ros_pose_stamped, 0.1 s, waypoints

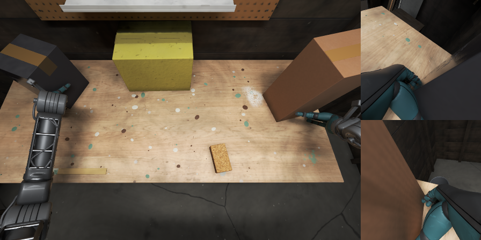R 492 -525 66, 54 52 -66, 18 -84 -51, 96, tips 14 -12 123, 21 107 123, 4 106 125, -13 107 122. L 589 530 69, 83 13 -54, 44 -75 50, 96, tips 11 16 121, 21 -107 124, 4 -107 125, -13 -107 122. Base. Head 0 68. Camera 216 -1 689, 37 0 -93, 0 -100 0
right_pose: {position: {x: 0.4924, y: -0.5252, z: 0.0664}, orientation: {x: -0.912, y: -0.009, z: -0.299, w: 0.280}}
right_gripper: {position: 0.0960}
right_thumb: {thumb_x: 0.0145, thumb_y: -0.0121, thumb_z: 0.1230}
right_index: {index_x: 0.0206, index_y: 0.1067, index_z: 0.1235}
right_middle: {middle_x: 0.0039, middle_y: 0.1061, middle_z: 0.1252}
right_ring: {ring_x: -0.0126, ring_y: 0.1065, ring_z: 0.1218}
left_pose: {position: {x: 0.5893, y: 0.5302, z: 0.0690}, orientation: {x: 0.811, y: 0.334, z: 0.467, w: 0.113}}
left_gripper: {position: 0.0960}
left_thumb: {thumb_x: 0.0111, thumb_y: 0.0156, thumb_z: 0.1215}
left_index: {index_x: 0.0209, index_y: -0.1069, index_z: 0.1238}
left_middle: {middle_x: 0.0040, middle_y: -0.1071, middle_z: 0.1251}
left_ring: {ring_x: -0.0126, ring_y: -0.1069, ring_z: 0.1216}
base: {forward: 0.0000, left: 0.0000, turn_left: 0.000}
head: {pan: -0.002, tilt: 1.185}

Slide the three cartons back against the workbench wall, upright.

right_pose: {position: {x: 0.5328, y: -0.5156, z: 0.0668}, orientation: {x: -0.911, y: -0.033, z: -0.294, w: 0.288}}
right_thumb: {thumb_x: 0.0170, thumb_y: -0.0112, thumb_z: 0.1229}
right_index: {index_x: 0.0232, index_y: 0.1044, index_z: 0.1243}
right_middle: {middle_x: 0.0040, middle_y: 0.1068, middle_z: 0.1258}
right_ring: {ring_x: -0.0125, ring_y: 0.1067, ring_z: 0.1217}
left_pose: {position: {x: 0.6274, y: 0.5478, z: 0.0703}, orientation: {x: 0.807, y: 0.343, z: 0.468, w: 0.111}}
left_gripper: {position: 0.0921}
left_thumb: {thumb_x: 0.0190, thumb_y: 0.0089, thumb_z: 0.1245}
left_index: {index_x: 0.0209, index_y: -0.1055, index_z: 0.1245}
left_middle: {middle_x: 0.0040, middle_y: -0.1062, middle_z: 0.1253}
base: {forward: 0.0000, left: 0.0002, turn_left: 0.001}
head: {pan: 0.001, tilt: 1.186}
